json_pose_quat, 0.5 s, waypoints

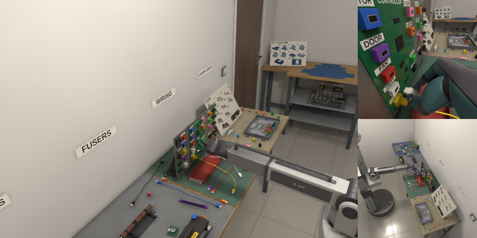R 799 -322 977, 63 -14 -76, -21 -98 0, 0, tips 19 35 122, 16 60 122, 7 32 70, -8 29 63, -17 31 56. Base. Camera 373 1015 1964, 34 -81 -47, -93 -35 -6
{"arm": {"position": [0.799, -0.322, 0.977], "rotation": [0.039, 0.934, -0.099, 0.341], "gripper": 0.000, "thumb": [0.019, 0.035, 0.122], "index": [0.016, 0.060, 0.122], "middle": [0.007, 0.032, 0.070], "ring": [-0.008, 0.029, 0.063], "little": [-0.017, 0.031, 0.056]}, "base": [0.000, 0.000, 0.000]}

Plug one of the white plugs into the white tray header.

{"arm": {"position": [0.813, -0.324, 0.973], "rotation": [0.037, 0.934, -0.096, 0.342], "thumb": [0.018, 0.042, 0.119], "index": [0.017, 0.051, 0.119], "middle": [0.007, 0.032, 0.071], "ring": [-0.008, 0.029, 0.062], "little": [-0.016, 0.031, 0.058]}}
